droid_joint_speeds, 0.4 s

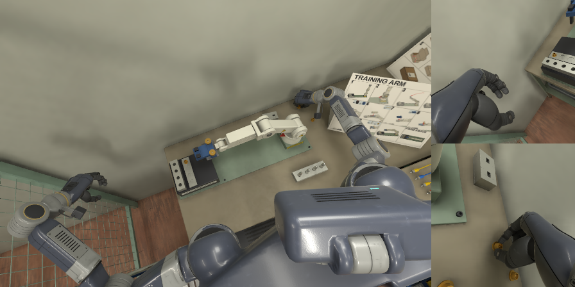R joints 55 53 -67 46 80 -51 -77, 603 -410 22, 18 -18 -97, 70 71 0, 3, tips 16 34 124, 16 59 125, 6 45 62, -10 42 56, -22 42 51. L joints 90 87 -60 66 103 -92 -46, 405 559 360, 0 0 -100, -91 42 0, 34, tips 15 -22 124, 24 -71 125, 6 -71 125, -10 -40 66, -21 -39 60. Torso joints 598. Base. Camera 96 128 1065, 41 -2 -91, -33 -94 -13

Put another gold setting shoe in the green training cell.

[0.18, 0.12, -0.16, 0.60, -0.13, -0.25, 0.54, 1.00, 0.000, 0.000, 0.000, 0.000, 0.000, 0.000, 0.000, 0.000, 0.000, 0.000, 0.000, 0.000, 0.000, 0.000, 0.000, 0.00, 0.00, 0.00, 0.00, 0.00, 0.00, 0.00, 0.65, 0.000, 0.000, 0.000, 0.000, 0.000, 0.000, 0.000, 0.000, 0.000, 0.000, 0.000, 0.000, 0.000, 0.000, 0.000, 0.001, 0.000, 0.000, 0.000]
